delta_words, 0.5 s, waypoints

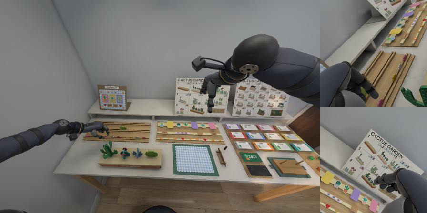R 184 260 339, 0 100 0, 8 0 100, 96, tips 15 -12 123, 21 106 124, 4 106 125, -13 107 122, -28 104 102. L -345 579 384, 26 96 -2, -66 17 -74, 6, tips 15 -32 124, 16 -62 125, 6 -44 74, -10 -40 66, -21 -39 60. Base. Head 5 41. Camera 728, 0 66 75, 100 0 0

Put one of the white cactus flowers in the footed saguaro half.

R right 0 L left 19 down 47 away 49 tipnear 12 ccw 29 tipright 10 close 1t500500500i500501500m500500500r500500500l500500500 B500500500 E501501
